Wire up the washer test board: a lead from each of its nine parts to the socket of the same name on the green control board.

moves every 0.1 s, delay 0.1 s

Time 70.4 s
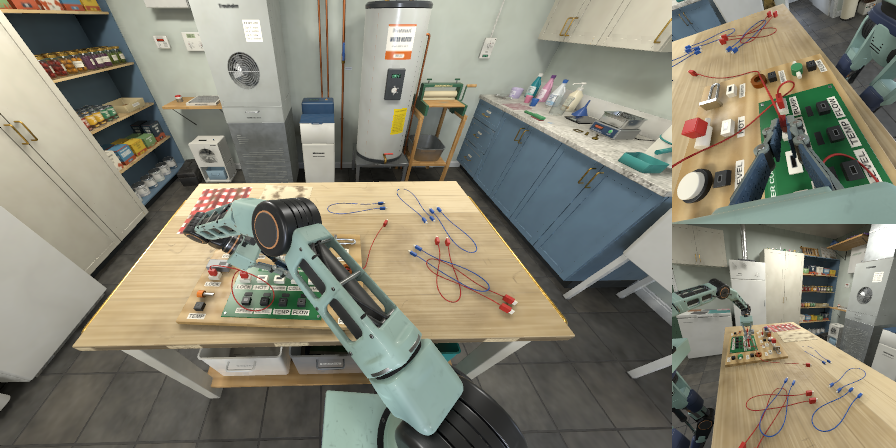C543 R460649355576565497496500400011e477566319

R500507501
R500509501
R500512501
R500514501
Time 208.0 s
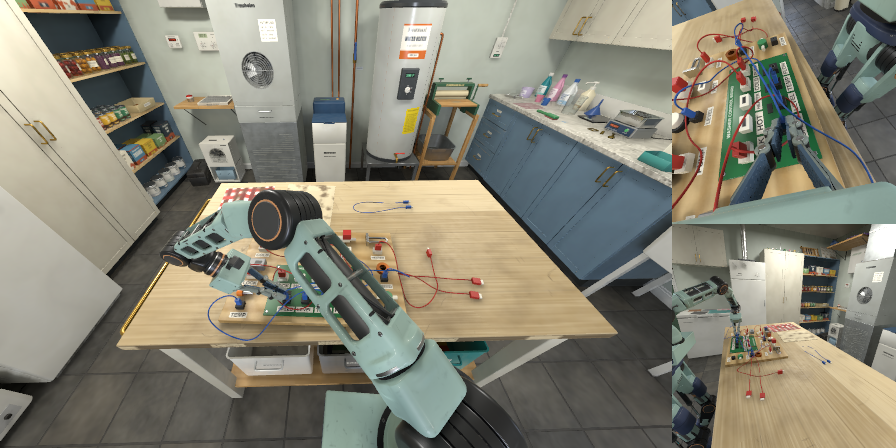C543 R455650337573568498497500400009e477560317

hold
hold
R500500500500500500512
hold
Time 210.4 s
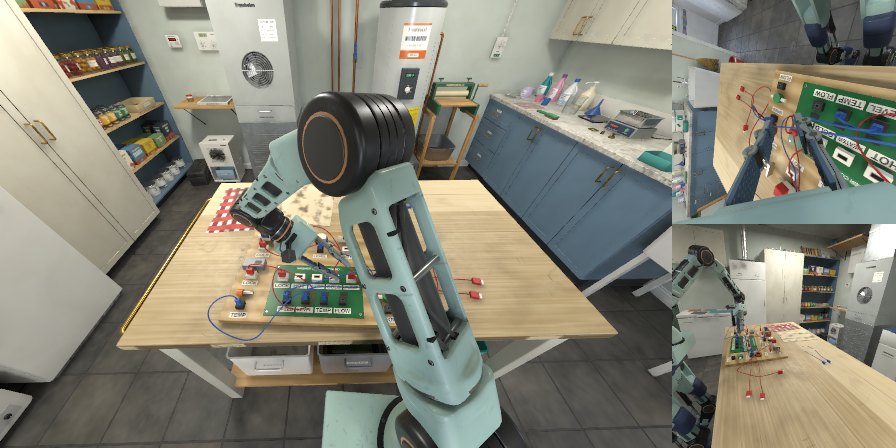C543 R501628344570571495434562458036e503524304

R544500506517518499500
R545500506517519499500e519490495
R545499506516519499500
R544499506516518499500
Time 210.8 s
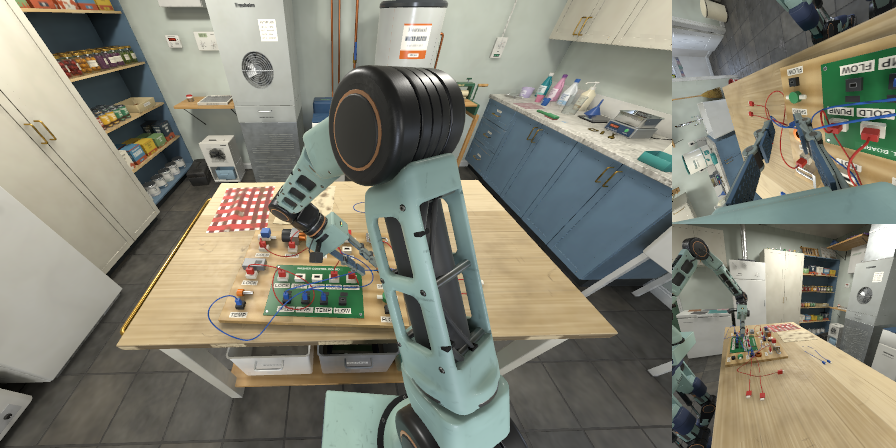C543 R521628346569572493428569495036e510519301

R544500505517518498500
R544501505517519498500
R545501506517519498500
R545501506517518498500
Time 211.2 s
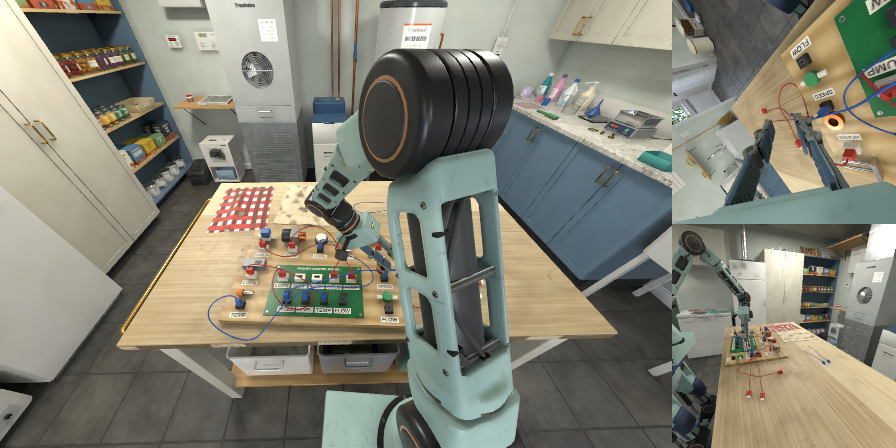C543 R540628349568572491433567533036e517516299

R544502505516518498500
R545504505517519498500
R545505506517519498500
R545505506517519498500
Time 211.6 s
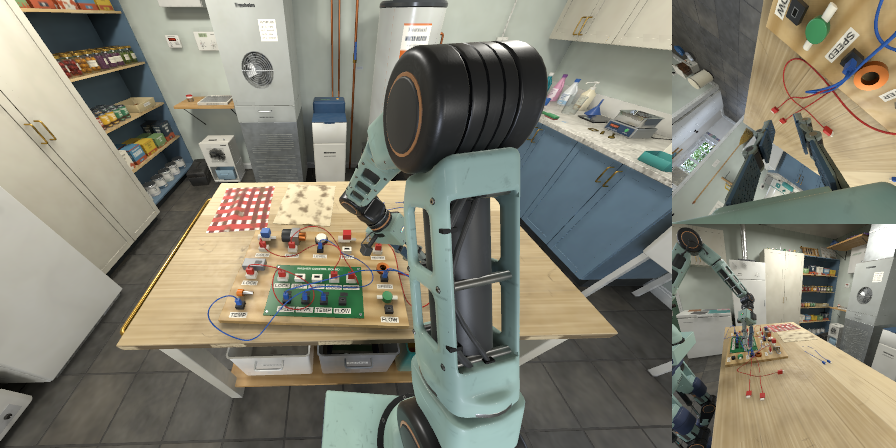C543 R560630351568573490449555566036e521515298

R543505506516518498500
R543506506516518498500
R545507506517519498500
R544508505517519497500
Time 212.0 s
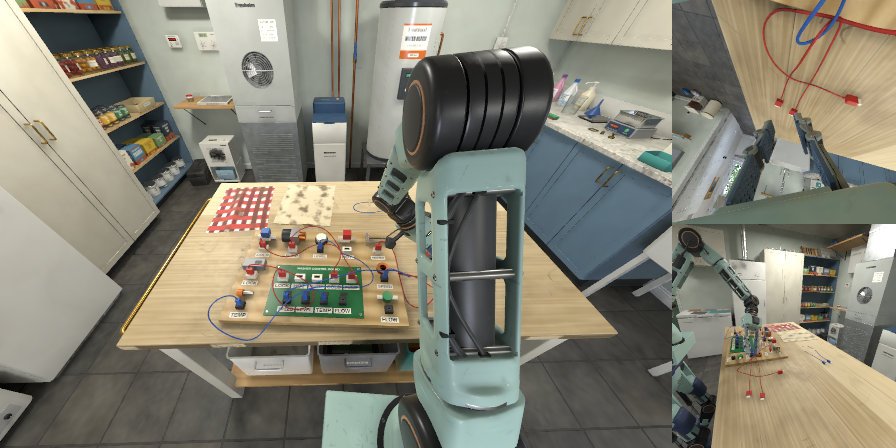C543 R580632354567574489474537589036e526516302

R544508505517519497500
R544508506516518498500
R544509506516518498500e515510514
R539516505514516497500e514514518
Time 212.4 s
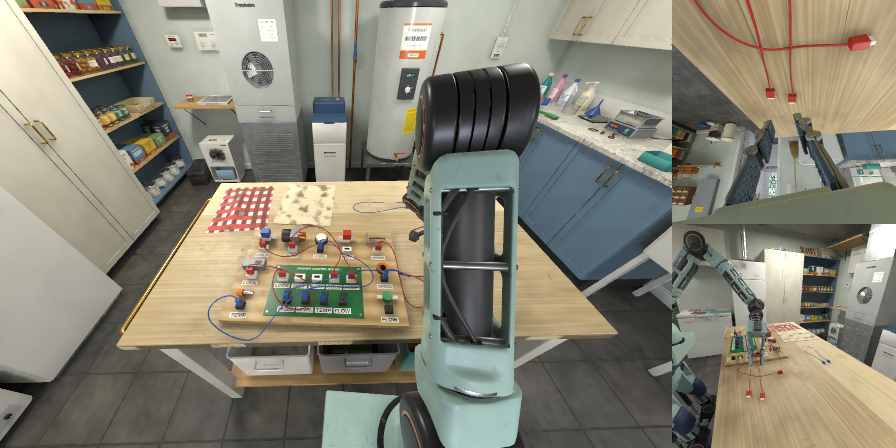C543 R599636356566574488502514599036e530520308

R531523503511513498500
R519526501507507499500
R509524500503502499500
R501514500
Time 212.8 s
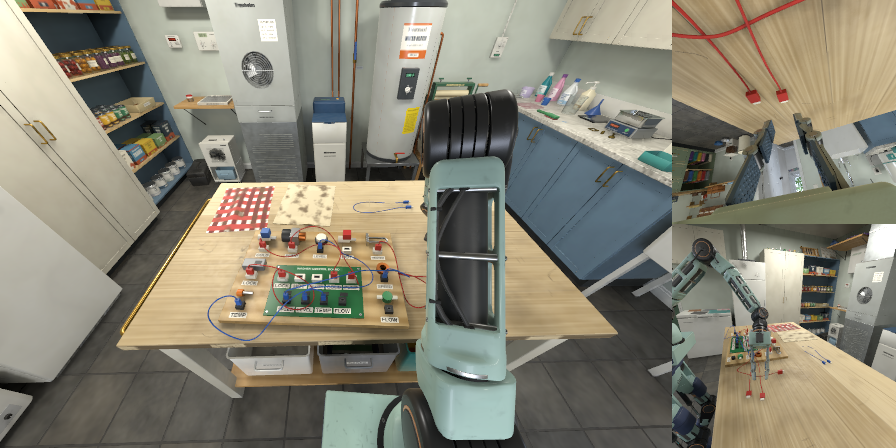C543 R611645357565575487519500598036e535527316

hold
hold
R500500499
R500502500
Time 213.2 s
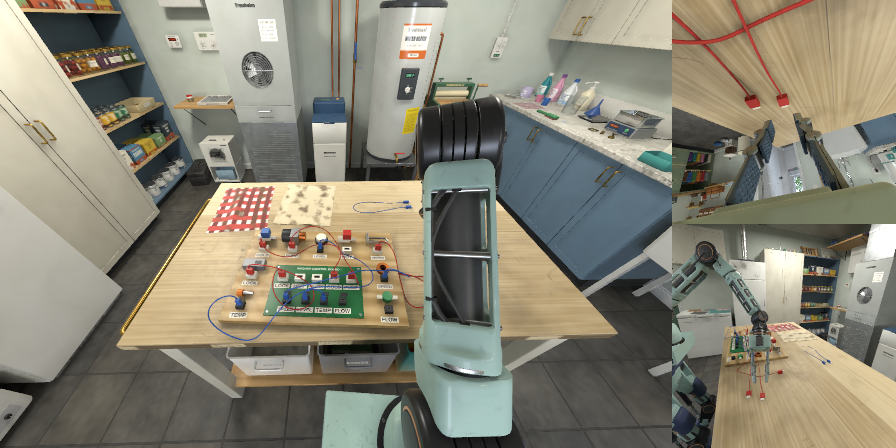C543 R611648357566574488519500598036e535529318

R503511502
R506521503
R507526503
R506524502
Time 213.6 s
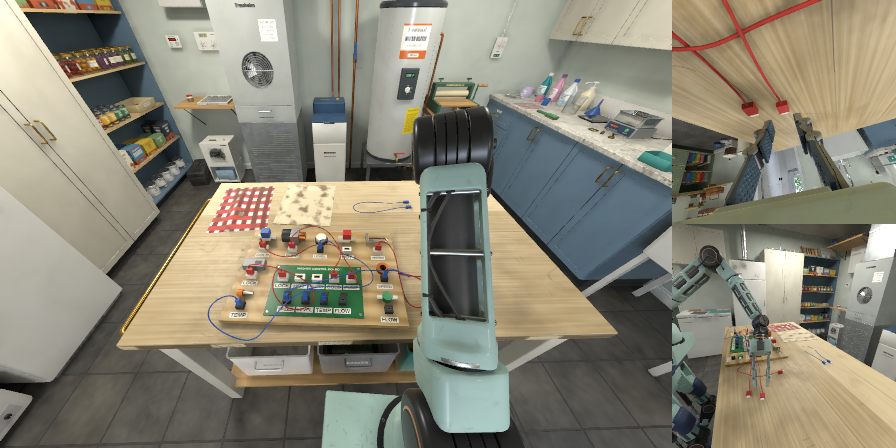C543 R613654358566574487519500598036e535533321

R504518500500499500500
R502512499
hold
R500501500
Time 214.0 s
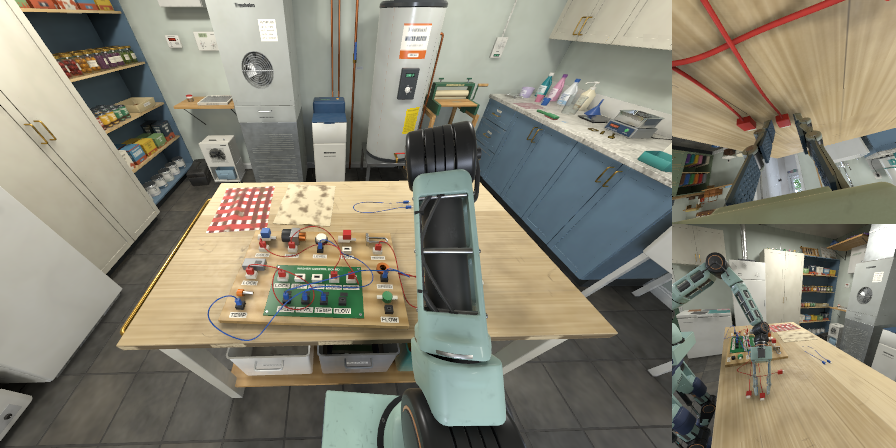C543 R614661358566574488518500598036e536539326

R500500500
R500500500500500500464
hold
hold
hold
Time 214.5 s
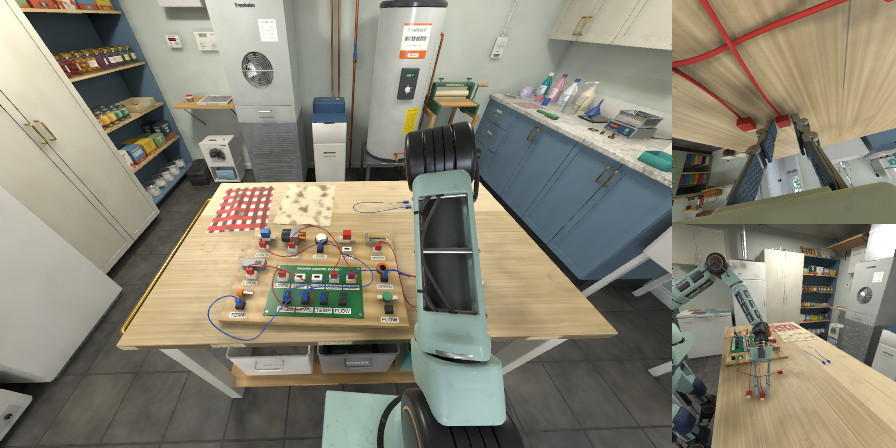C543 R614661358566574488518500598024e536539326

hold
hold
hold
hold
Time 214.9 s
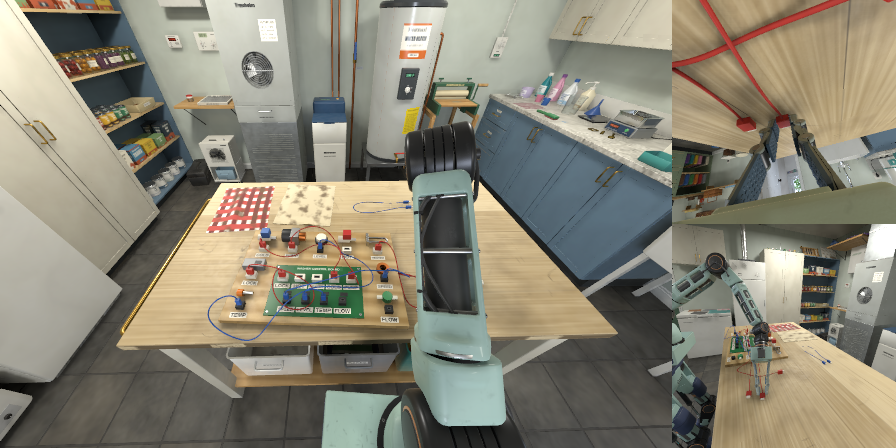C543 R614661358566574488518500598021e536539326

R500485500
R499470501499498500500
R494466501496492503500
R490470502492486504500
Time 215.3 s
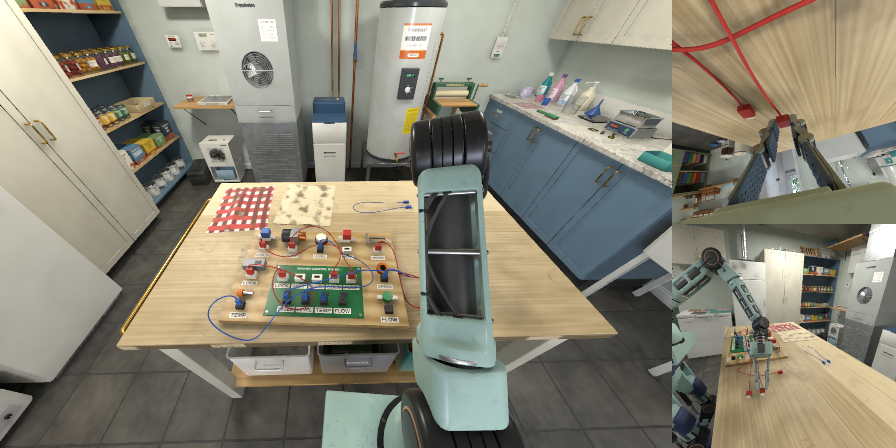C543 R614653359566575489515502599021e536535323

R486479504489481505500
R482488505488479506500
R481492504488479505500
R481492504489478505500e506487483
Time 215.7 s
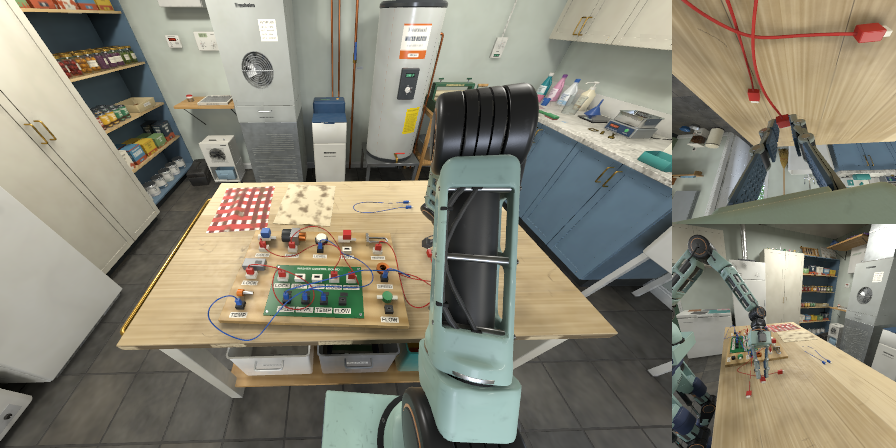C543 R607645360562578495485518597021e537525313

R480492505490478505500e506487483
R481493504490478504500e504489485
R481493505490478503500
R480493505490477503500
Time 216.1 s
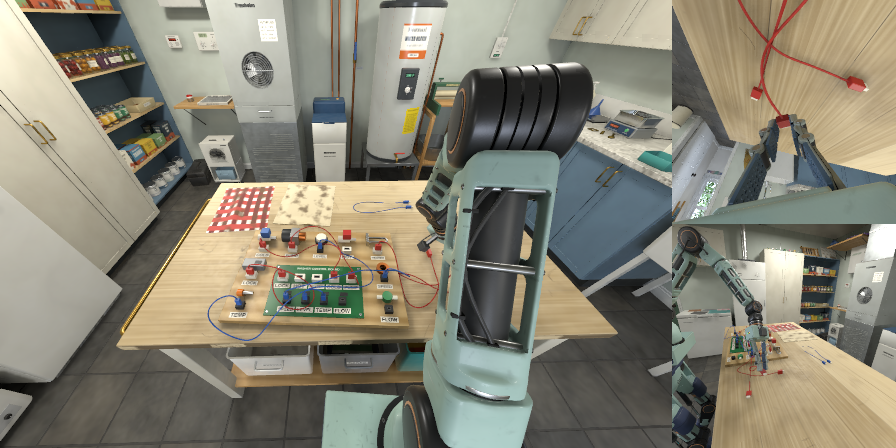C543 R599641362558582503453531583021e539519306

R480492504490477503500
R480492504491477502500
R480493505491477502500
R481493504491477501500
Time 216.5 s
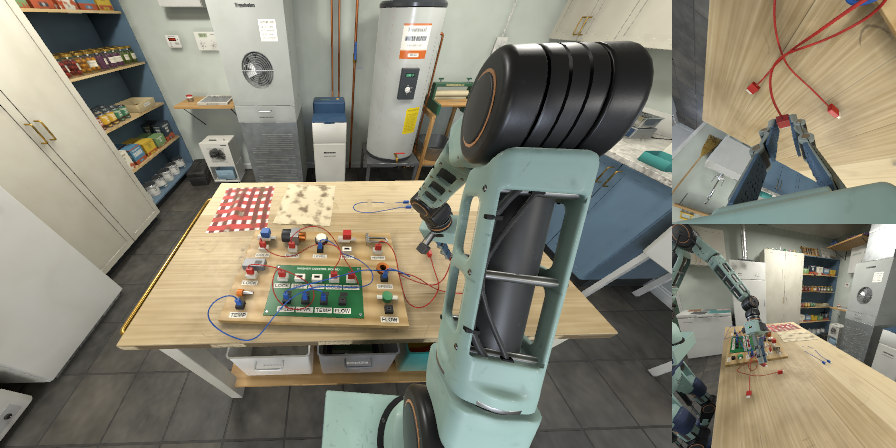C543 R590638364553584510427539556021e539515300

R481492505492476500500
R481493504492477500500
R480493504492476500500
R480493505493476500500
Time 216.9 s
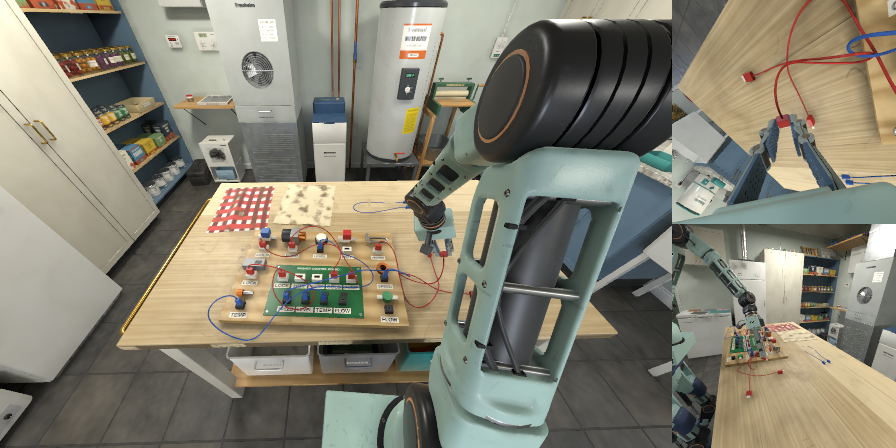C543 R581635366548586517413544522021e539512294

R480492505493476499500
R481493504493476498500
R481494504494476497500
R480494504494476497500
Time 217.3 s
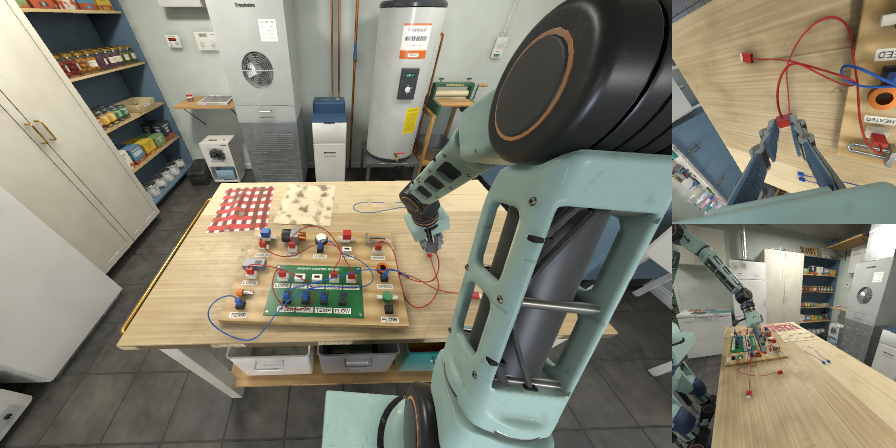C543 R573631368542587525413547485021e539509289

R480494505495476497500
R482495505495477497500
R486496503496482497500
R488498502497486497500
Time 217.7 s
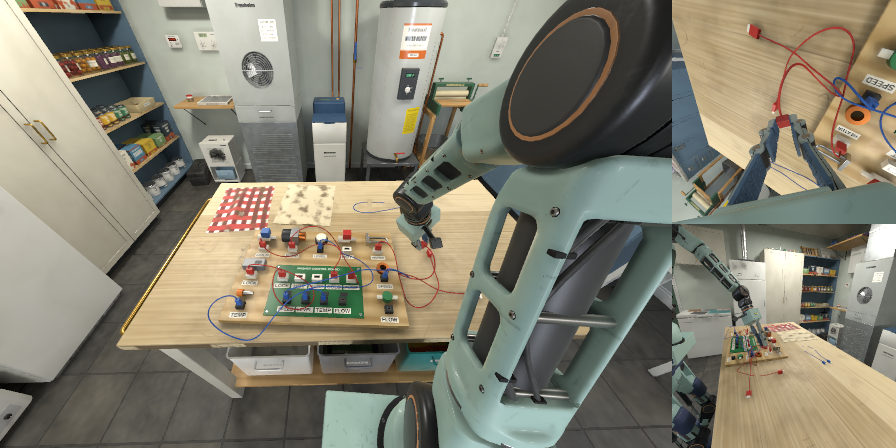C543 R565629369537587532427549453021e539508284

R493499502499492498500
R498499501500497500500
R500500500
hold
